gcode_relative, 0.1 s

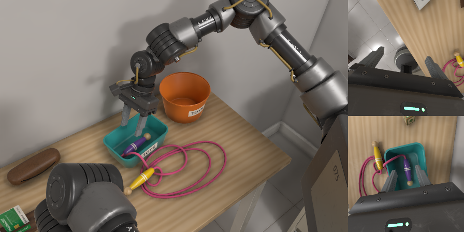R 628 -254 1010, 21 31 -93, 83 -55 0, 50. L 610 168 1054, 0 0 -100, 0 -100 0, 110. Camera 429 352 1720, 8 -68 -72, -99 -15 3

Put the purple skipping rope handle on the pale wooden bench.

T1 G91 G1 X-0.2 Y-0.3 Z-4.5 A0.0 B0.0 C-0.2 S49.7
